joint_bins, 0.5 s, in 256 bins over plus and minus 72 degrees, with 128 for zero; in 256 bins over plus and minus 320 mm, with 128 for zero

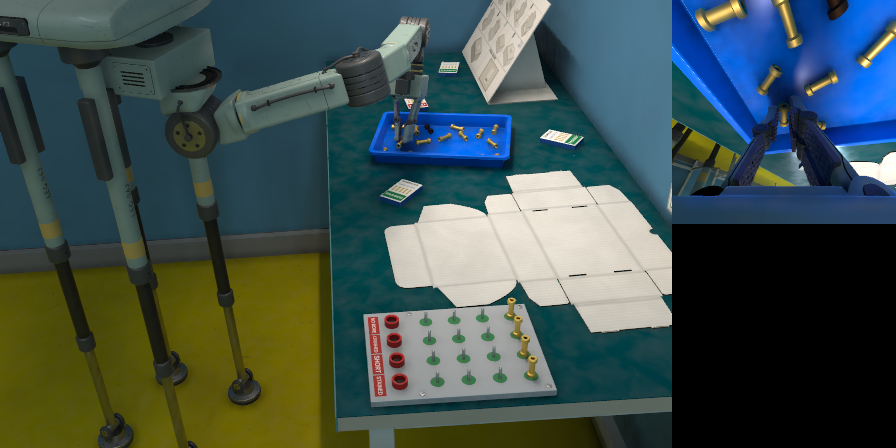R joints -15 105 -96 85 -71 105 10, 533 402 38, -1 -34 -94, 100 -2 0, 13. Torso joints 534. Base. Camera 1121 -1182 839, -38 76 -53, 91 41 -7

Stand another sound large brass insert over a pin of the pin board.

162 133 144 145 135 122 125 17 128 128 128 128
